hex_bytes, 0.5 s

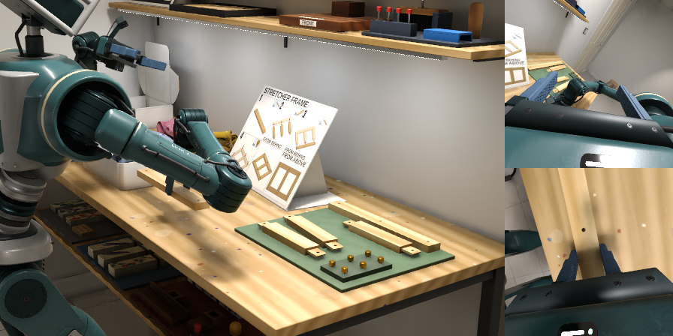R -187 568 1777, -22 92 33, 85 2 53, 40. L -260 244 1810, 83 11 -54, -48 -36 -80, 110. Base. Camera 1445, 0 28 96, 100 -1 0

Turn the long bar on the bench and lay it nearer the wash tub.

88D8F37386B775EC42CDD800800800800800800000800800800
